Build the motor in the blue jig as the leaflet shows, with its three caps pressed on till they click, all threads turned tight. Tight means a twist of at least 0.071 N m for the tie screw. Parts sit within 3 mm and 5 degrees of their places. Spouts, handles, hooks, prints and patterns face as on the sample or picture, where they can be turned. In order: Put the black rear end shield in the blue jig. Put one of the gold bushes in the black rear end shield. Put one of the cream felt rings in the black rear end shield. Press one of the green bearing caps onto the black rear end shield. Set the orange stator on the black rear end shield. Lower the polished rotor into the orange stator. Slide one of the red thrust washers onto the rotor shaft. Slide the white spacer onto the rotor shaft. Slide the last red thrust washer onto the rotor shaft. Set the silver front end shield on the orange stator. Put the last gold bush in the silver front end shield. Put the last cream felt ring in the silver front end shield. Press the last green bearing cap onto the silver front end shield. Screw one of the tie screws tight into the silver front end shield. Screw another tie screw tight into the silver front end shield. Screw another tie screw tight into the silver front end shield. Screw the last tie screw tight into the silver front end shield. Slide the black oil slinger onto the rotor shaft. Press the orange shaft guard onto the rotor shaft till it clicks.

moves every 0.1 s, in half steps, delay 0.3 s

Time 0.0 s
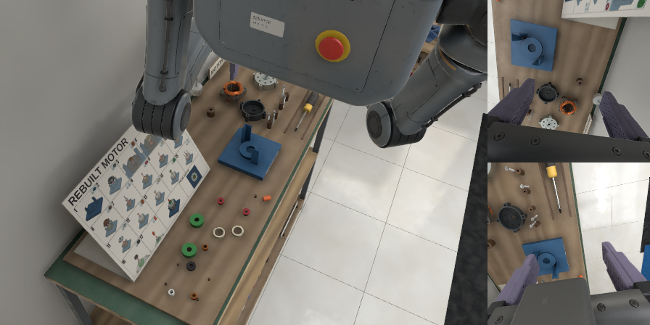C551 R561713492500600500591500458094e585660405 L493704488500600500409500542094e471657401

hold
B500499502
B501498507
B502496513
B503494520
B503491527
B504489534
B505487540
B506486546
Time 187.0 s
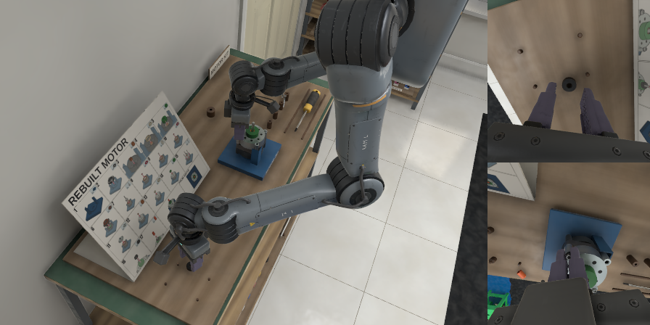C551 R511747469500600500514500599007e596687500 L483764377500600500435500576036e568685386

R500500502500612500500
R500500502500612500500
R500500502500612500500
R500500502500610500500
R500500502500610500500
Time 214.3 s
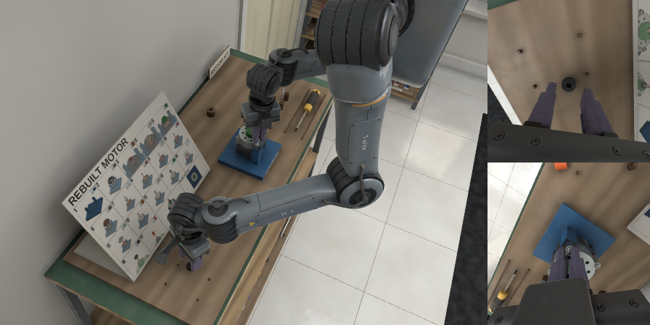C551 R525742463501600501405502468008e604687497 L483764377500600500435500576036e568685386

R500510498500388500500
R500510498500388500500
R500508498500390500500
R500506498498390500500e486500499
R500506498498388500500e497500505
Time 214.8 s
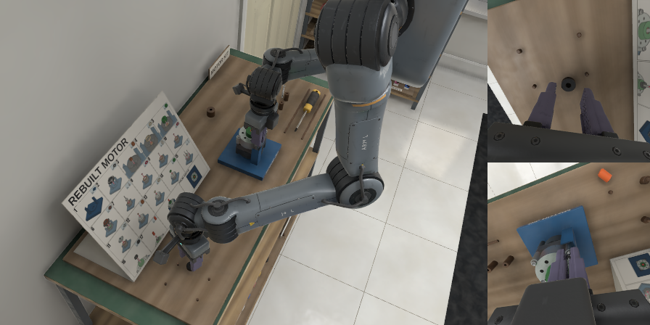C551 R525745463500600500455500411008e601687496 L483764377500600500435500576036e568685386

R500504498500388500500e499500506
R500504500500402500504
R500504500498462500500
R500504500498530500500
R500504500500580500500
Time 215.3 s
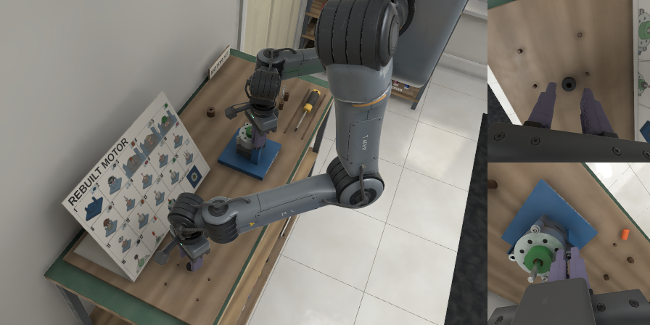C551 R525747463500600500547500411008e597687496 L483764377500600500435500576036e568685386

R500504500500606500500
R500504500500616500500
R500504500500618500500
R500504500500620500500
R500504498500620500500
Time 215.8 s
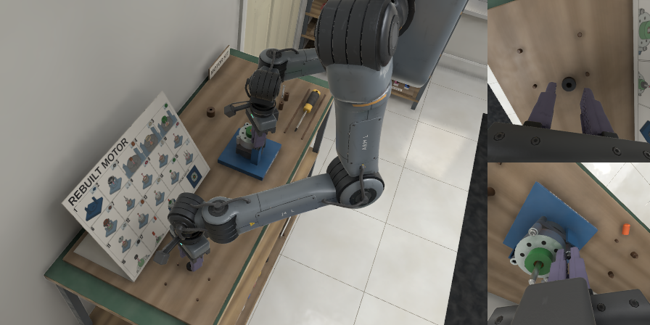C551 R524747463500600500529500404008e599687498 L483764377500600500435500576036e568685386

R500504498500620500500
R500504498498620500500
R500504498498620500500
R500502498500620500500
R500502498500620500500
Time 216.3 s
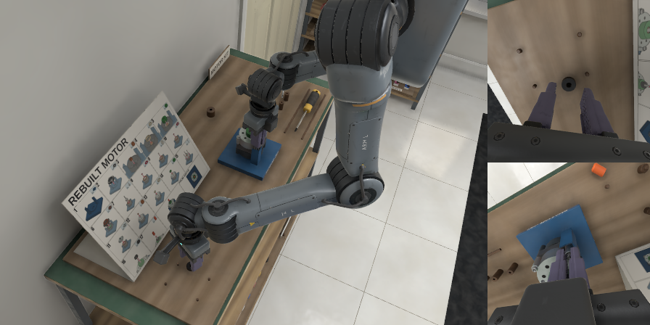C551 R525747463500600501428500431008e604687501 L483764377500600500435500576036e568685386

R500502498500620500500
R500502498500620500500
R500502498500620500500
R498502500500620500500
R498502500500620500500
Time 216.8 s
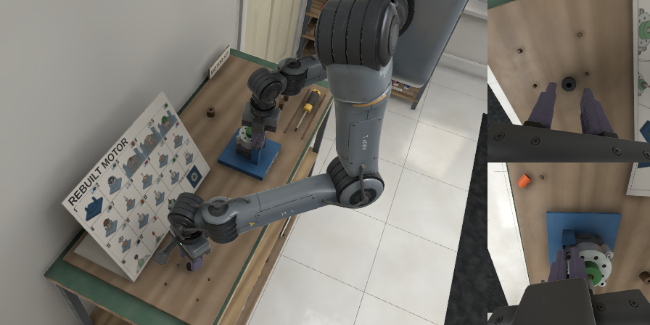C551 R525747463500600501406500533008e605687504 L483764377500600500435500576036e568685386

R498502500500620502500
R498502500500620502500
R498502500500620500500
R498502500500620500500
R498502500500620500500e476500490
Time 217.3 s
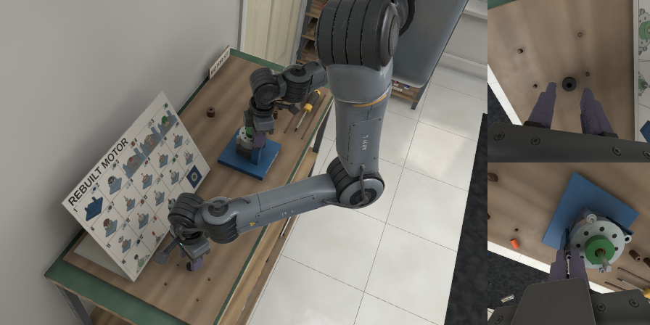C551 R525747463500600500488500599008e603687505 L483764377500600500435500576036e568685386

R500502500500620500500
R500502502500620500500
R500502502500620500500
R500502502500620500500e488498489
R500502502500620500500e501500494
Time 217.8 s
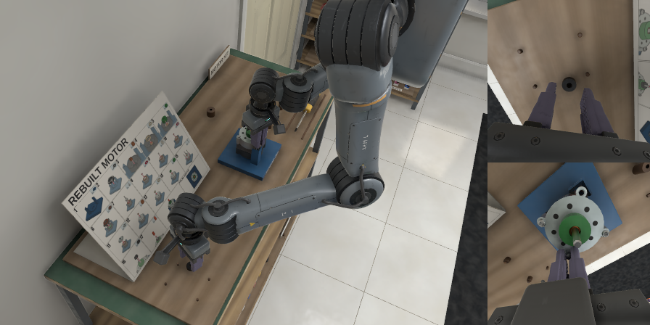C551 R525747463500600500583500556008e598687503 L483764377500600500435500576036e568685386

R500502502500620500500e504500499
R500502502500618500500e502500498
R500502502500616500500e500500498
R500502500500612500510e500500498
R502502500500592500505
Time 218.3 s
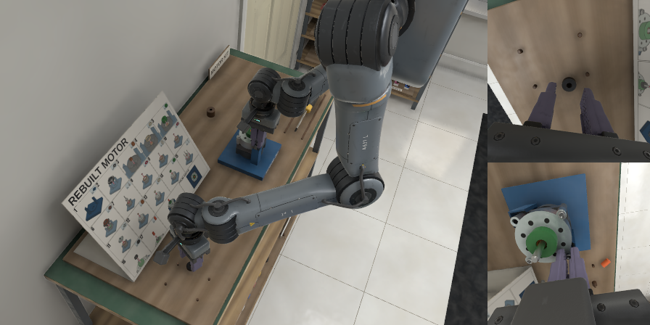C551 R525747463500600500587500451008e595687502 L483764377500600500435500576036e568685386

R502502500500568500500e498500498
R500502500500538500500
hold
R500498500500502500500
hold
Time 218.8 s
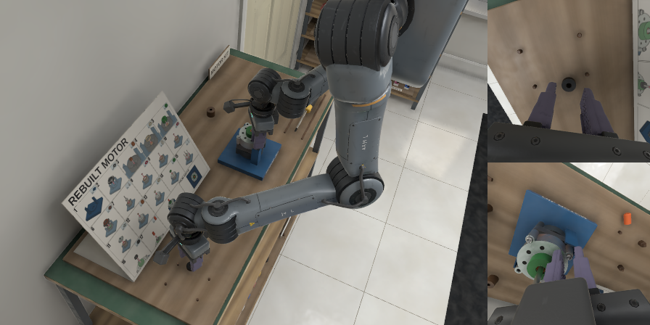C551 R525747463500600500515500401018e594687501 L483764377500600500435500576036e568685386

R500500500
hold
hold
R500486500500474500500
R500474500500442500500
R499480504500414500500
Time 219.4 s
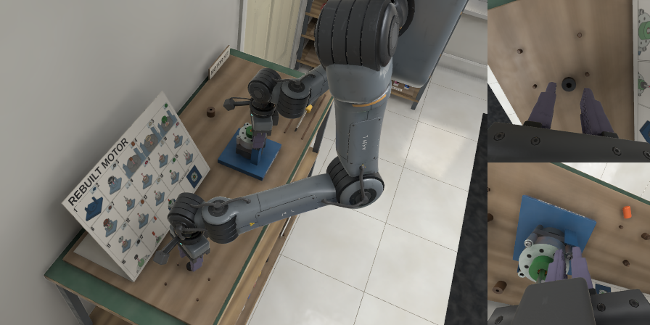C551 R525747463500600500509500400013e594687501 L483764377500600500435500576036e568685386

R500494500500396500500
R500500498500388500500
R500500498500386500500
R500500502500384500500
R502500500498384500500
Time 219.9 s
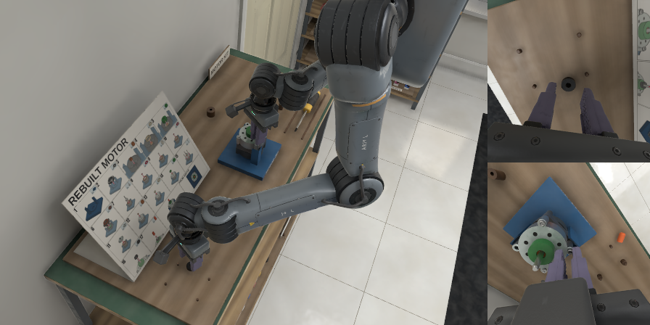C551 R525743463500600500564500423013e595687507 L483764377500600500435500576036e568685386

R500500500498384500500
R500500498500384500500
R500500500500384500500
R500500500500386500500
R500500500500386500500
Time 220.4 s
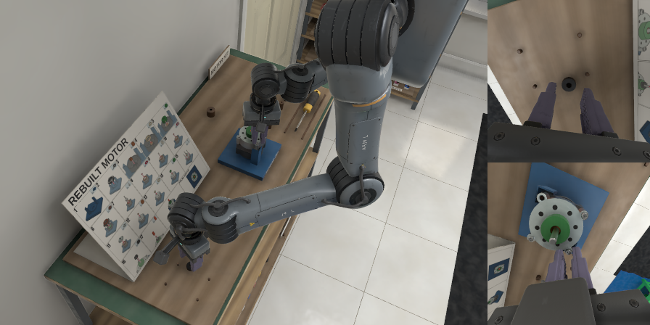C551 R525743463500600500597500523013e602687506 L483764377500600500435500576036e568685386

R500500500500384500500
R500500500498384500500
R500500500500384500500
R500500498500384500500
R500500500500384500500
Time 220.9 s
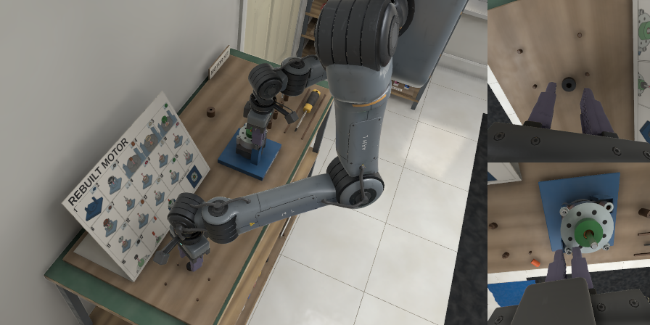C551 R525743463500600500524499597013e605687504 L483764377500600500435500576036e568685386

R500500500500386500500
R500500500500384500500
R500500500500384500500
R498500500500384500500
R500500500500386500500
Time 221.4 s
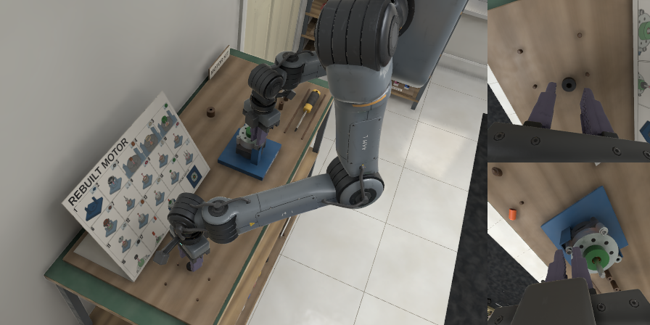C551 R525743463500600500424500565013e605687501 L483764377500600500435500576036e568685386

R500500500500386500500
R500500500500384500500
R500500500500384500500
R500500500500384500500
R500500500500384500500e490498488
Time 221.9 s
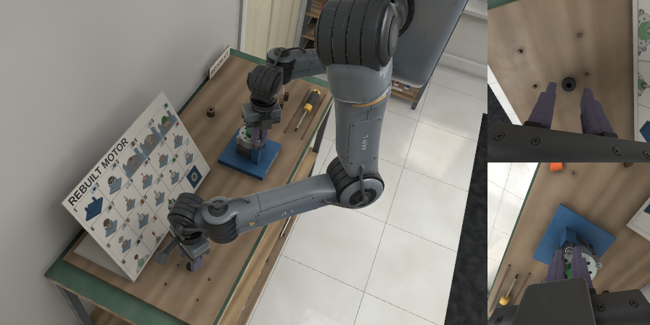C551 R525743463500600500408500462013e603687496 L483764377500600500435500576036e568685386

R500500500502384500500e498500500
R500500500500384500500e500500500
R498500500500386500500e500500500
R500504498500390500500e497500503
R500514500500410500500
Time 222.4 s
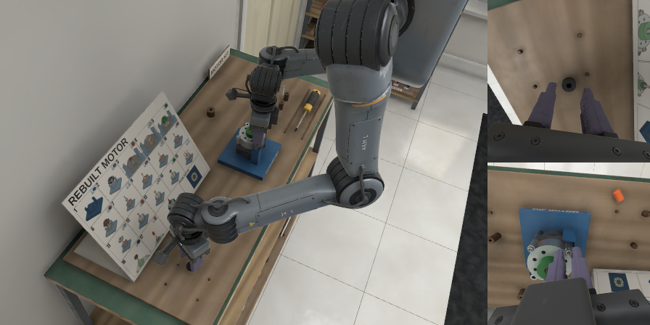C551 R525744463500600500493500400013e600687492 L483764377500600500435500576036e568685386

R500522500500434500494
R500516502500464500500
R502506502
hold
hold
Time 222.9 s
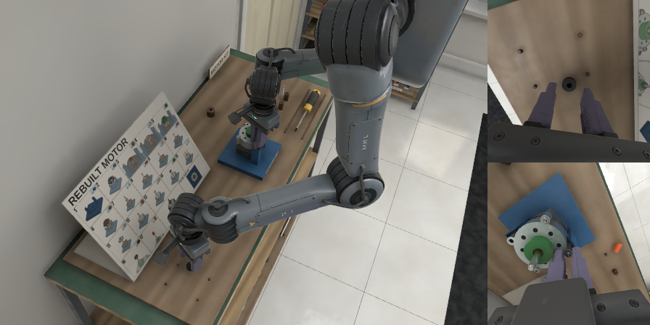C551 R525746462500600500574500433013e597687495 L483764377500600500435500576036e568685386

hold
hold
hold
R500500500500504500500
R500500500500528500497
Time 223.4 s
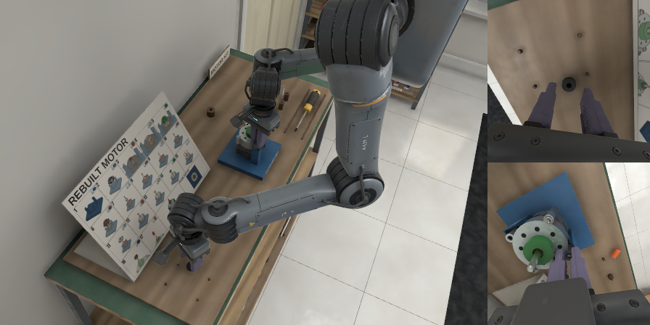C551 R525747463500600500577500436008e596687496 L483764377500600500435500576036e568685386

R500500500500556500500
R500500500500582500500
R500500500500602500500
R500500500500612500500
R498500500500616500500
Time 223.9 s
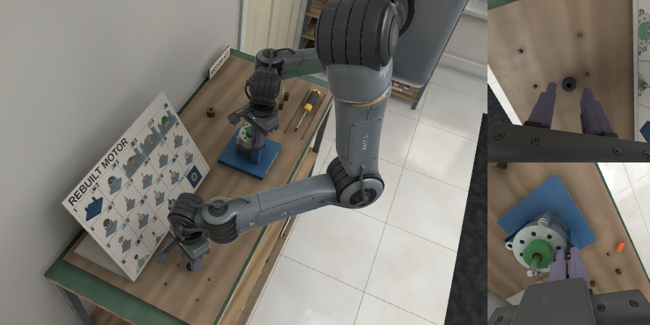C551 R525747463500600500562500421008e597687496 L483764377500600500435500576036e568685386

R498500500500616500500
R498500500500616500500
R500500500500616500500
R500500500500616500500
R500500500500616500500
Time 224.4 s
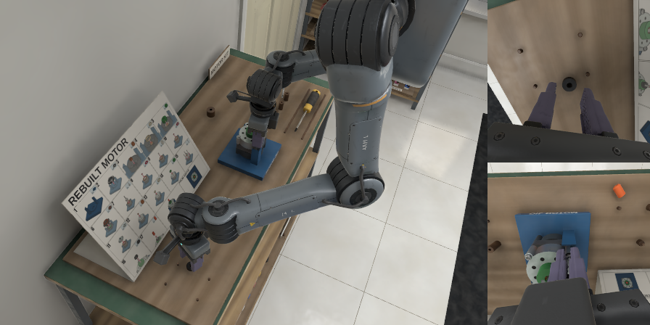C551 R525747463500600500463500407008e603687500 L483764377500600500435500576036e568685386

R500500500500616500500
R500500500500616500500
R500500500500614500500
R500500500500616500500
R500500500500616500500
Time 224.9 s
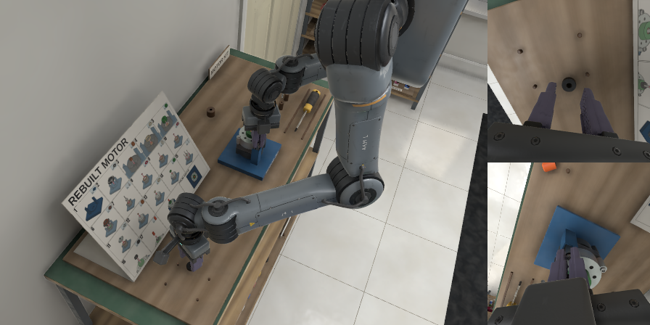C551 R525747463500600500400500492008e605687503 L483764377500600500435500576036e568685386

R500500500500616500500
R500500500500616500500
R500500500500614500500
R500500500500616500500e480500496
R500500500500616500500
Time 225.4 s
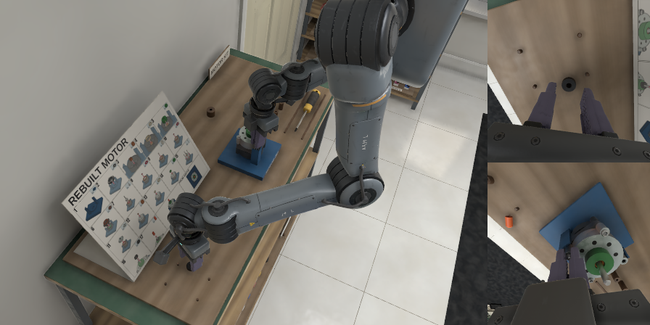C551 R525747463500600500448500585008e604687505 L483764377500600500435500576036e568685386

R500500500500616500500
R500500500500616500500
R500500500500616500500
R500500500500616500500
R500500500500614500500
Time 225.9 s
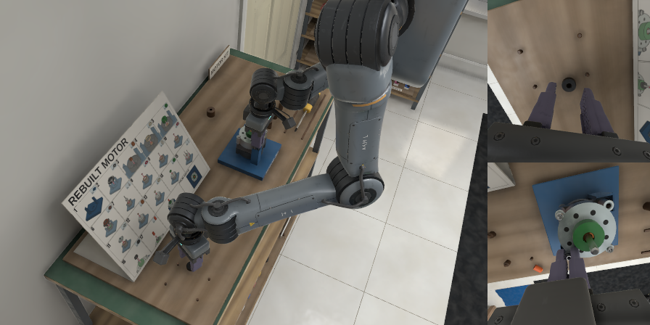C551 R525747463500600500553500585008e599687504 L483764377500600500435500576036e568685386

R500500500500614500500e493500494
R500500500500616500500e504500501
R500500500500616500500e504502501
R500500500500616500500e502500500
R500498500500614500500e500500500
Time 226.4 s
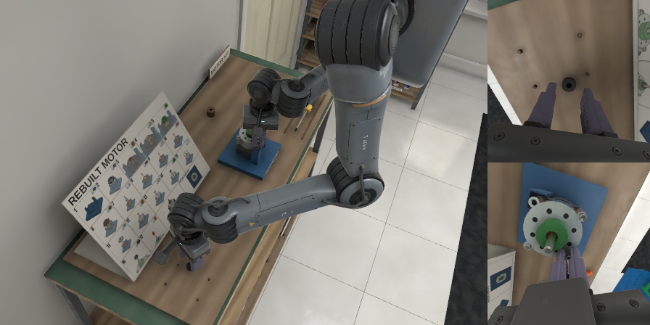C551 R525747463500600500600500492008e595687501 L483764377500600500435500576036e568685386

R500498500500610500506e498500500
R500498500500590500500
R500498500500566500500e494500501
R500498500500536500500
R500500500
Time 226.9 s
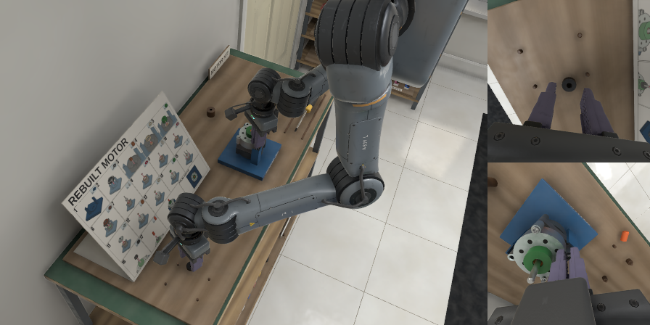C551 R525747463500600500540500408008e595687501 L483764377500600500435500576036e568685386

hold
R500500500500500500500
hold
hold
hold
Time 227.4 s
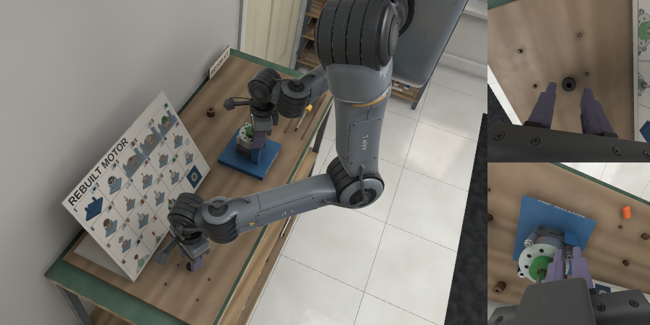C551 R525747463500600500509500400014e594687501 L483764377500600500435500576036e568685386

R500486500500472500500
R500474500500442500500
R500480502500416500500
R500494500500396500500
R500500498500386500500
R500500500500384500500
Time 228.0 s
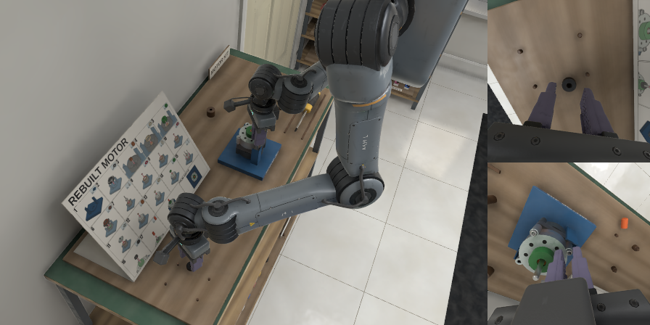C551 R525744463500600500538500407014e593687505 L483764377500600500435500576036e568685386

R500500500500384500500
R500500500498384500500
R500500500498384500500
R500500500500386500500
R500500500500386502500
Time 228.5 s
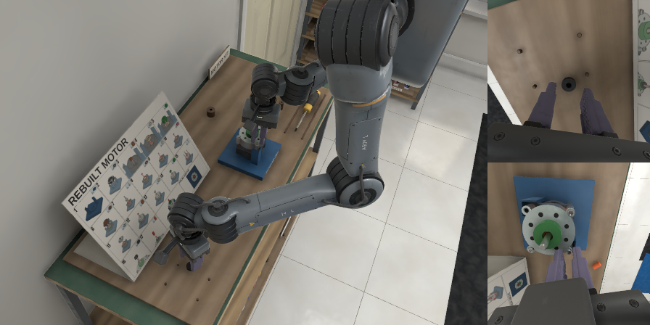C551 R525743463500600500600500490014e599687507 L483764377500600500435500576036e568685386

R500500500498384500500
R500500498500384500500
R500500498500384500500
R500500502500384500500
R500500500500386500500
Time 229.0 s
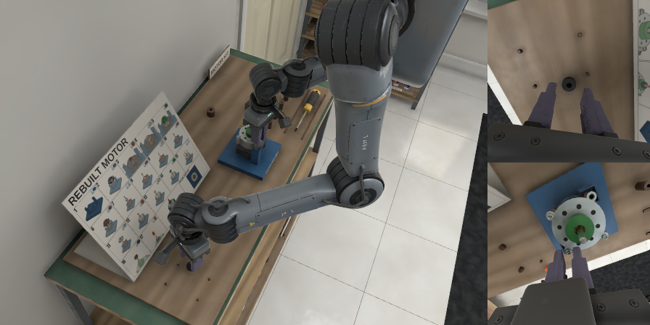C551 R525743463501600500554500584014e604687505 L483764377500600500435500576036e568685386

R500500500500386500500
R500500500500384500500
R500500500500384500500
R500500500500384500500
R500500500500384500500
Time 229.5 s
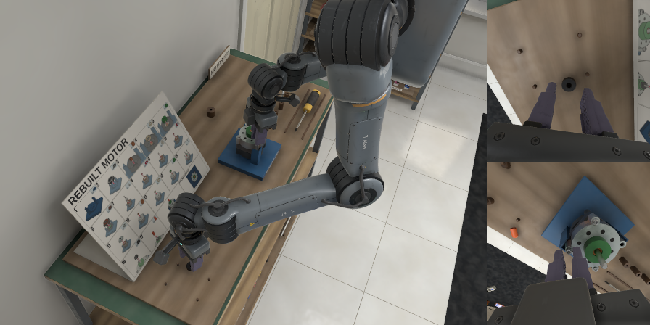C551 R525743463500600500449500586014e606687502 L483764377500600500435500576036e568685386

R500500500500386500500
R500500500500386500500
R500500500500384500500
R500500498500384500500
R500500500500384500500
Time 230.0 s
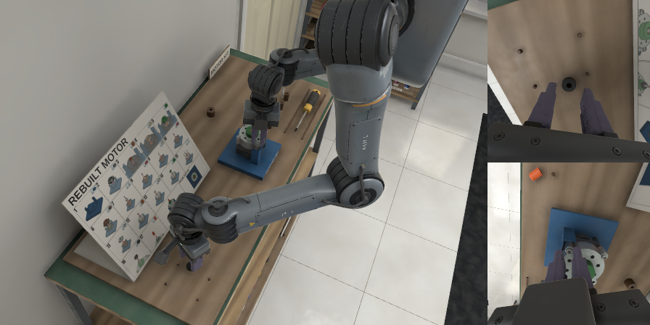C551 R525743463500600500400500505014e604687498 L483764377500600500435500576036e568685386

R500500500500384500500
R498498500500384500500e489498485
R500500500502384500500e498500498
R500500500502384500500e502502502
R500502500500386500500e500500500
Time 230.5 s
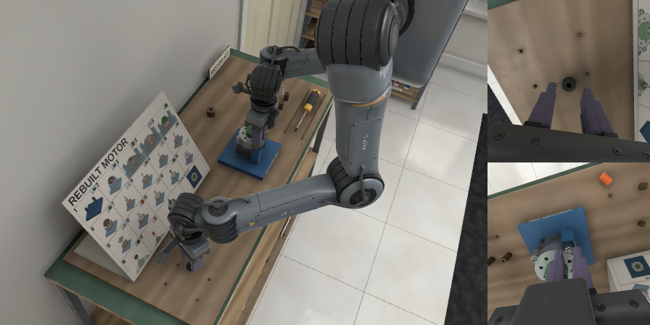C551 R525743463500600500451499413014e600687492 L483764377500600500435500576036e568685386

R500504500500390500500e497500503
R500514500500410500500
R500524500500434500493
R500518500500464500500
hold
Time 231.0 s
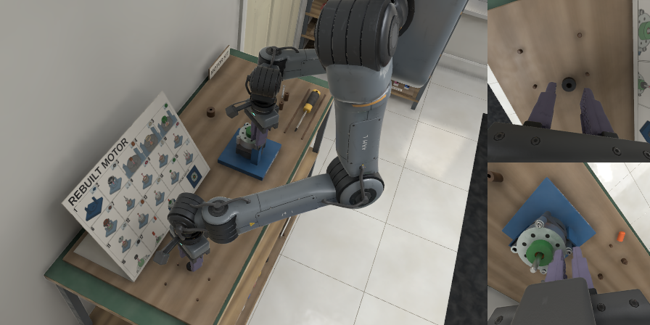C551 R525744463500600500561500420014e600687492 L483764377500600500435500576036e568685386

hold
R500500500498506500500
R500500500498528500500
R500500500500556500497
R500500500500584500500
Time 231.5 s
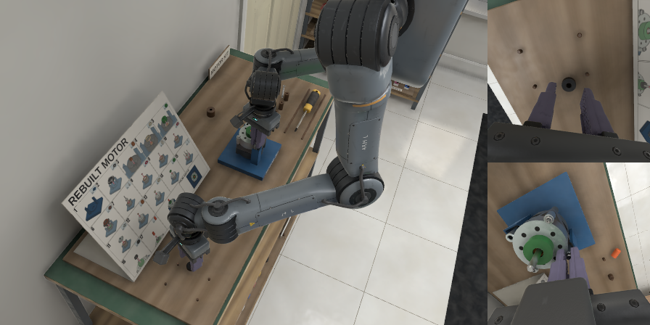C551 R525747463500600500577500436008e596687496 L483764377500600500435500576036e568685386

R500500500500602500500
R500500500500612500500
R500500500500616500500
R500500500500616500500
R500500500500616500500
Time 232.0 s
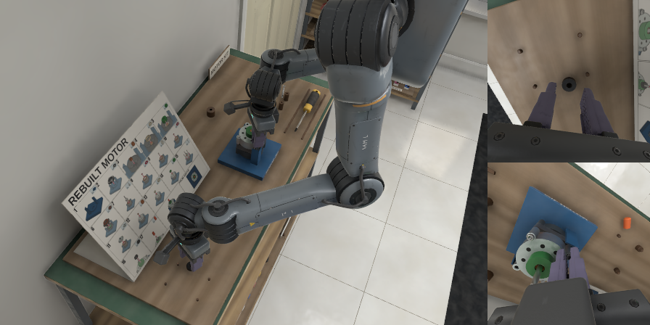C551 R525747463499600500528500404008e600687498 L483764377500600500435500576036e568685386

R500500500500616500500
R500500500498616500500
R500500500498614500500
R500500500500616500500
R500500500500616500500
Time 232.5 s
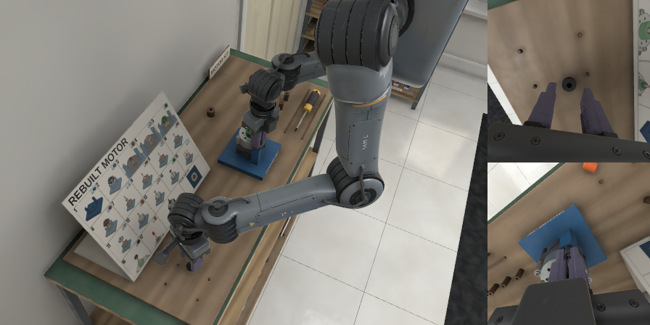C551 R525747463500600500419500441008e604687502 L483764377500600500435500576036e568685386

R500500500500616500500
R500500500500616500500
R500500500500616500500
R500500500500616500500
R500500500500614500500
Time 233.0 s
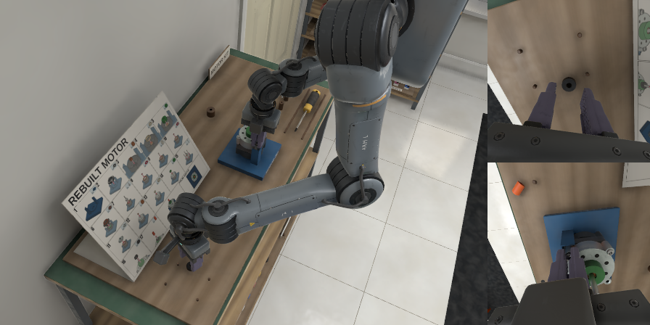C551 R525747463500600500411500545008e605687504 L483764377500600500435500576036e568685386

R500500500500614500500
R500500500500616500500e480500496
R500500500500616500500
R500500500500616500500
R500500500500616500500
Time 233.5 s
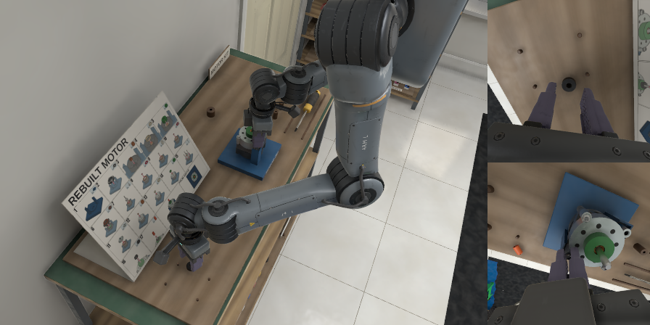C551 R525747463500600500500500600008e603687505 L483764377500600500435500576036e568685386

R500500500500616500500
R500498500500616500500
R500498500500614500500
R500498500500616500500e493500494
R500498500500616500500e504500499
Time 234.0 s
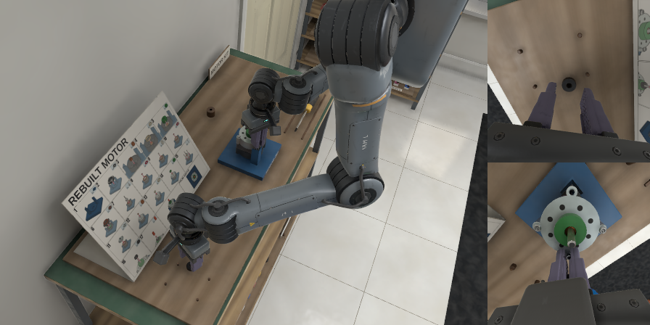C551 R525747463500600500589500545008e597687503 L483764377500600500435500576036e568685386

R500498500500616500500e502500500
R500498500500616500500e500500502
R500498500500614500500e502502502
R500498500500608500506e499500504
R500498500500590500500
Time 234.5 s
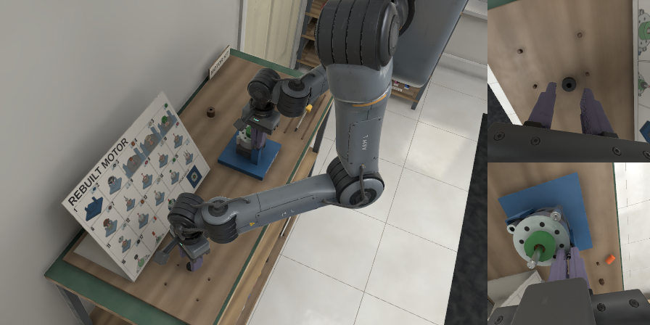C551 R525747463500600500580500441008e595687501 L483764377500600500435500576036e568685386

R500498500500566500500e496500501
R500498500500536500500
hold
hold
hold
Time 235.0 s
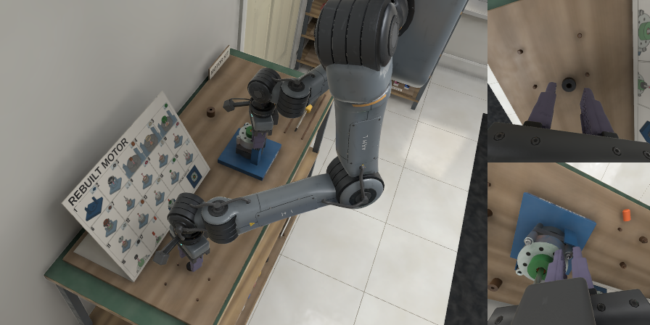C551 R525747463500600500512500401014e595687501 L483764377500600500435500576036e568685386

hold
hold
R500486500500474500500
R500474500500444500500
R500480502502414500500
R500494500500394500500
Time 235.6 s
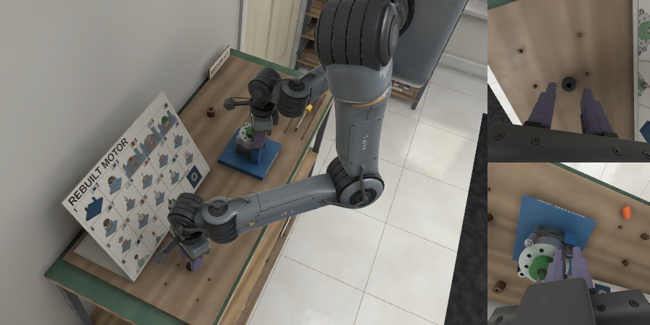C551 R525747462500600499512499401014e595687501 L483764377500600500435500576036e568685386

R500500498498386500500
R500500500498386500500
R500500502500386500500
R500500500500386502500
R500500498500384502500
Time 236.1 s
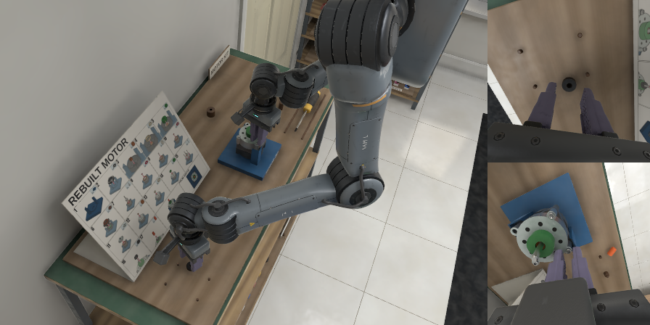C551 R525743463500600500586500449014e597687506 L483764377500600500435500576036e568685386

R500500500500384500500
R500500500500384500500
R500500500500384500500
R500500500500384500500
R500500500500386500500
